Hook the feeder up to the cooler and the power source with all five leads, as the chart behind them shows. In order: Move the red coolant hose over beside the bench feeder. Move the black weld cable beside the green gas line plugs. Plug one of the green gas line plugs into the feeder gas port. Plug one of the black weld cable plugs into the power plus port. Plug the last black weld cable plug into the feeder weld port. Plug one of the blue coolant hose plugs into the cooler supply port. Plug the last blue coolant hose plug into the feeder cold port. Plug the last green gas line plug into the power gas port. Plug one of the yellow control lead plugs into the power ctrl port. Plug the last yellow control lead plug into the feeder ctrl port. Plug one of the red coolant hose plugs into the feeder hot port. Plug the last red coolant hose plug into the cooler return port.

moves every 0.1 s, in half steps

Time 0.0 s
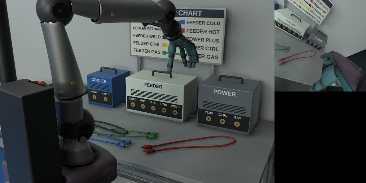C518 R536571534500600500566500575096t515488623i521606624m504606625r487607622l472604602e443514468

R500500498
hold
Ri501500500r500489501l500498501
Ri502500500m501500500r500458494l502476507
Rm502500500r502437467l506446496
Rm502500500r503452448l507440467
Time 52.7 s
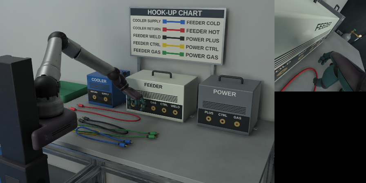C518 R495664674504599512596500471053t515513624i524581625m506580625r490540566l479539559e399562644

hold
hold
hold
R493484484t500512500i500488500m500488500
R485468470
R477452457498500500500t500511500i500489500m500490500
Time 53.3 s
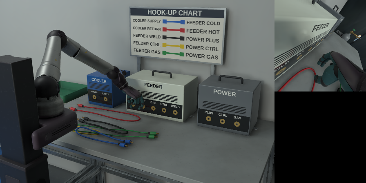C518 R494661671504599512596500471032t515523624i524570625m506570625r490540566l479539559e398560643

R472446451t500503500i500498500m500499500
R475450455t500502500i500498500m500498500
R479458461498500502500t500503499i500497499m500497499
R485474474t501510497i499493498m500493498r500500497l500501498
Rt500503500i500499500m500499500r500500499l501500500
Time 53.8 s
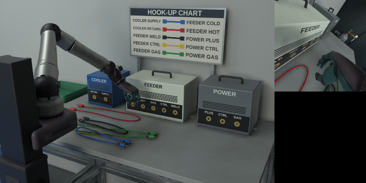C518 R489653664503599510596500471017t515531623i523563624m506564624r490540564l479539558e393552637

R498494492t501506499i500498500m500498500r500500499l500500499
R500496496t500495502i501503501m500503501r500500502l500500501
Rl500500501
hold
B499499500
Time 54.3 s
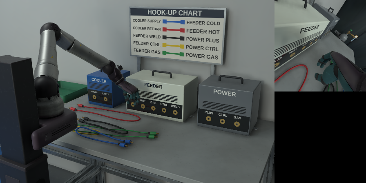C518 R489653664503599510596500471024t515527625i524566625m506566625r490540566l479539560e393551637

Ri500501500 B496493500
B489483500
B480470499
B473460499
B468452499
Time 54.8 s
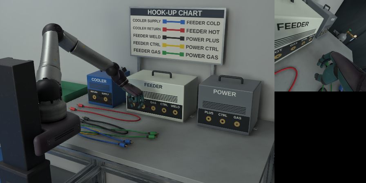C518 R496652649503599510596500471025t515527625i524567625m506566625r490540566l479539560e399550625

B466449499
B466449499
B469453499
B474459500
R500500500 B480469500
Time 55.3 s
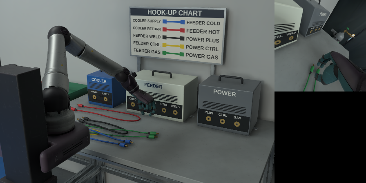C518 R510653623503599510596500471025t515527625i524567625m506566625r490540566l479539560e412551598

B488481500
hold
hold
hold
hold
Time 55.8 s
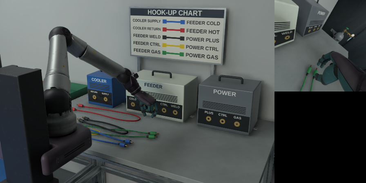C518 R511653620503599510596500471025t515527625i524567625m506566625r490540566l479539560e415551593

hold
hold
hold
R486500500500488500500
R470502503502472498500
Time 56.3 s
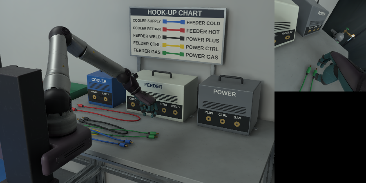C518 R510653620503599510596500473025t515527625i524567625m506566625r490540566l479539560e415551593

R450504506502454498500
R438506506504442496500
R430508508504434498500
R428510508504430498500
R428514510504430498500
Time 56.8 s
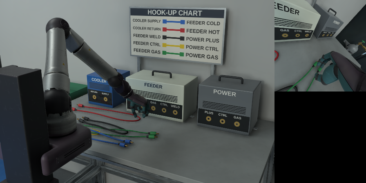C518 R498654622500599512599498513025t515527625i524567625m506566625r490540566l479539560e415541585

R428518510506430498500
R430522510506428498500
R432526508506428498500
R434530508506428500500
R436534508506428500500
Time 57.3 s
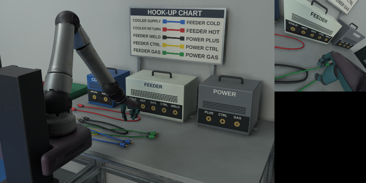C518 R485660624495599514582496557025t515527625i524567625m506566625r490540566l479539560e427534577

R442538508506432502500e584506491
R448538508506436502500
R458536505504448504500
R468530503504460502500
R480518501502474502500
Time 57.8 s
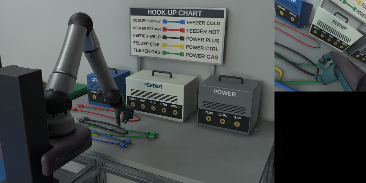C518 R476666626490598514556494583025t515527625i524567625m506566625r490540566l479539560e441536577

hold
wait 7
R500500500
hold
hold
hold
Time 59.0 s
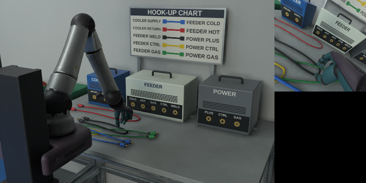C518 R475667626488598514552494585025t515527625i524567625m506566625r490540566l479539560e443537577

R488512504498500498500t500502499
R474526511496500496500t500507499i499498500m500498500r500500499l500500499
R465542517496500494500t500502500i500498500r499500500l501500500
R465550519496500492500t500505499i500498499m500498499r500500499l500500499
R474550513t500498500i500499500m500500501r500500501l500500501
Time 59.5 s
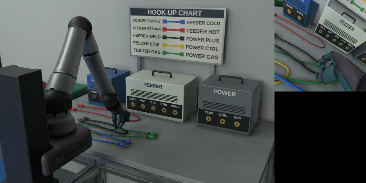C518 R470672629491599512552495585019t515531624i524565625m506565625r490540566l479539559e438541583

R486544504
R494534500m500500501
R500524498
R500514498
hold
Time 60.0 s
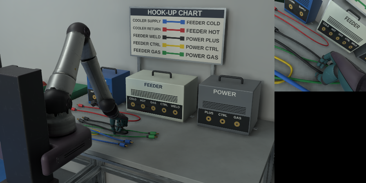C518 R469679630492599511552495585021t515529624i524565625m506565626r490540567l479539560e435547589

hold
hold
Rm500500499
hold
Rt500499501
hold
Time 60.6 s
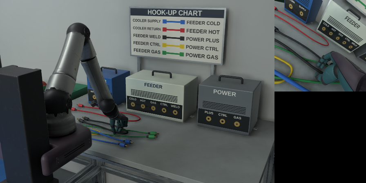C518 R469679630493599511552494585020t515530624i524565625m506564625r490540567l479539560e435547589

Rm500500501
hold
Rt500505500i500496500m500496500
Rm500495500
Rt500506500i500495500m500495500
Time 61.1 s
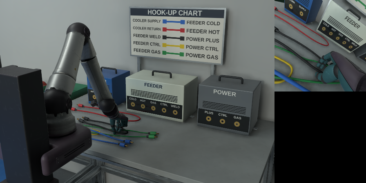C518 R469679630492599511552495585015t515532625i524562625m506561625r490540567l479539560e435547589

Rt500506500i500495500m500495500
Rt500506500i500495500m500495500
Rt500507499i500495500m500495500
Rt500508499i500494500m500494500
Rt500505499i500493499m500493499
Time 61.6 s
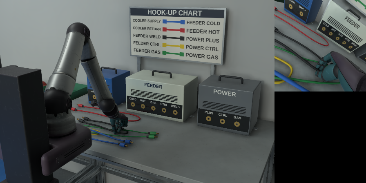C518 R469679630493599511552494585006t515534626i524556626m507556626r490540567l479539560e435547589

Rt500505499i500493499m500493499
Rt500511497i499495499m499496498r500500499l500500499
Rt500519494i498493497m499493496r500500497l500500498
Rt501526491i497491496m499490494l501500497
Rt501527491i497490496m499489494r500500497
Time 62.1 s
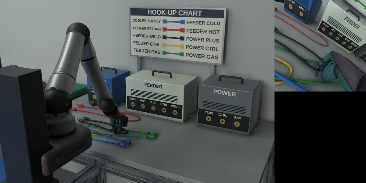C518 R469679630493599511552494585005t516534626i525553626m507555626r490540564l479539558e435547589

Rr500500497l501501497
Rt501526491r500500497
R500498498r500500497l500500498
R500490498r500500497l500500498
R500480498l500500498
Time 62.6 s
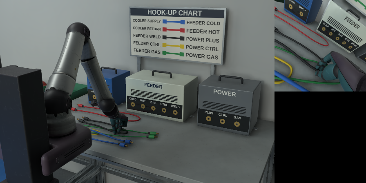C518 R469679630493599511552494585005t516535626i524554626m507555627r490540560l479540554e435547589

R500470498r500501497l500501498
R500464496t501523492i497490496m499489495l500501498
R500462496t500518495i498492497m499492496
R500472496t500516496i498493498m499493497r500501499l500501499
Ri498492497r499502499
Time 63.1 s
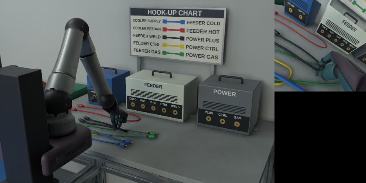C518 R469673630492599511552494585005t516535626i524555627m507555627r490541557l478541552e435541584

Rt500516495
hold
Rm499492496
hold
hold
R514494496496500502500
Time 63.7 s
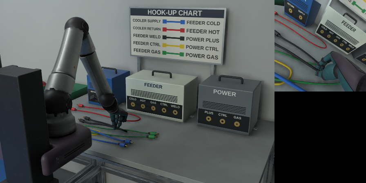C518 R469672630492599511552494585005t516535626i524555627m507555627r490542556l478542551e435541584

R530492491492500504500
R550490484492500504500
R561492478494500504500
R569494474
R571496470498502502500e561500474
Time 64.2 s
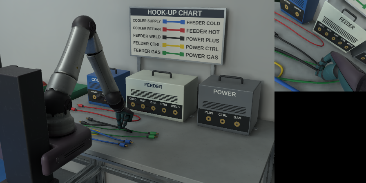C518 R477671627490599507552499585005t516535626i524555627m507555627r490542556l478542551e445539579

R573498468
R575498468500504500500
R577498467
R577498467500504500500
R579498467
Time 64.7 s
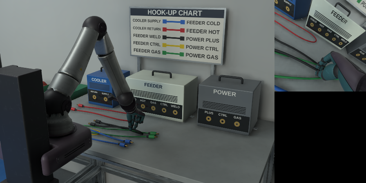C518 R492671621490599507554500584005t516535626i524555627m507555627r490542556l478542551e456539574

R581500469
R583500471500502500500
R583500473
R585498475500504500500e555514466
R585498477e551516468
